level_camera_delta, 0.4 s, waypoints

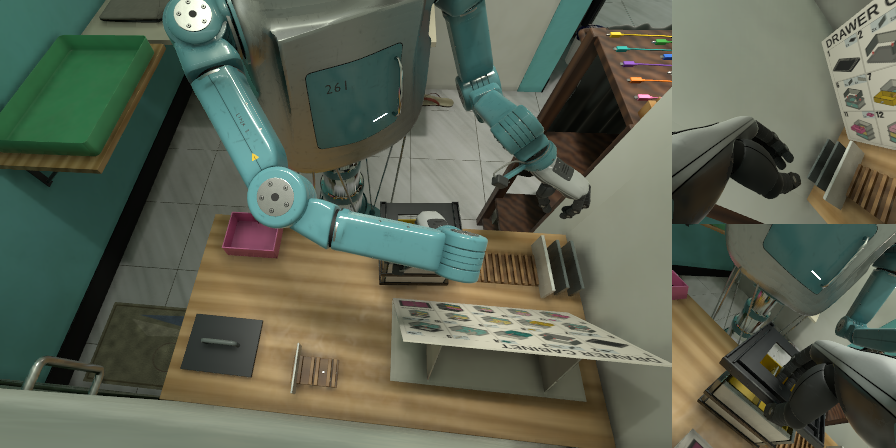R 142 677 310, 0 100 -1, 4 1 100, 31, tips 15 22 124, 21 68 125, 4 68 125. L 431 664 383, 24 97 -8, -84 25 48, 16, tips 15 -31 124, 21 -62 125, 4 -62 125. Base. Camera 878, -5 88 48, 100 6 0

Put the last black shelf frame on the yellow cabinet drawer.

R505511501500500500485t501511498i500494498m500496498 L500500500500500500501t500500500i500500499m500500500 B500500500
